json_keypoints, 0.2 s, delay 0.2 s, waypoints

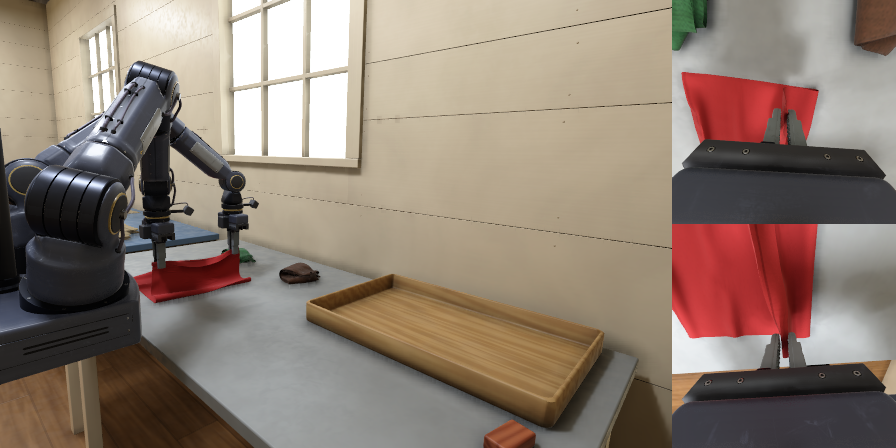R 332 181 898, 0 0 -100, 0 -100 0, 11. L 572 188 899, 0 0 -100, 0 -100 0, 9. Base. Camera -101 -921 1208, 71 68 -17, 70 -72 3
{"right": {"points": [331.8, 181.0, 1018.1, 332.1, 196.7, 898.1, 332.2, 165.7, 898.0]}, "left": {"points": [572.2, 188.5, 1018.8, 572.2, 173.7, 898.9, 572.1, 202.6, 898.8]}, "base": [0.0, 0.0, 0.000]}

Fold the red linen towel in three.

{"right": {"points": [333.7, 86.6, 1034.8, 332.8, 99.1, 914.7, 333.1, 73.8, 914.8]}, "left": {"points": [571.8, 89.3, 1034.9, 572.2, 78.8, 914.9, 572.3, 98.8, 914.8]}, "base": [0.0, 0.1, 0.000]}
